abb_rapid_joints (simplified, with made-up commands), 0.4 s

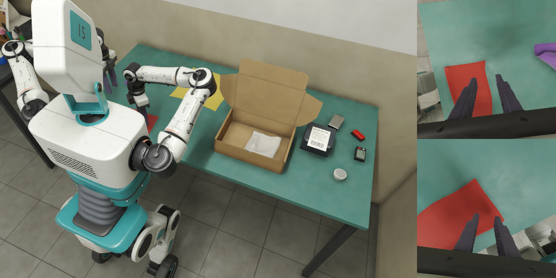R joints 106 5 -99 101 -73 80 -50, 341 45 55, -4 -2 -100, -60 -80 4, 33. L joints 112 56 -100 111 105 -94 -32, 417 255 114, -1 0 -100, 100 7 -1, 40. Torso joints 257. Base. Camera -360 -579 1018, 58 25 -77, 40 -91 1
T_ROB_R: MoveAbsJ [105.8,4.9,-99.4,100.9,-73.4,80.2,-49.9], v10, fine, tool0;
T_ROB_R: g_MoveTo 32.8;
T_ROB_L: MoveAbsJ [111.8,55.9,-99.9,110.7,104.7,-93.5,-31.6], v10, fine, tool0;
T_ROB_L: g_MoveTo 40.2;
Set_torso [257.4];
Set_base [0.0,0.0,0.0];

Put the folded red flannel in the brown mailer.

T_ROB_R: MoveAbsJ [104.6,5.3,-98.8,100.1,-75.3,81.1,-63.3], v30, fine, tool0;
T_ROB_L: MoveAbsJ [112.2,50.4,-100.8,98.3,104.9,-94.4,-38.6], v150, fine, tool0;
Set_base [-0.1,0.0,0.0];
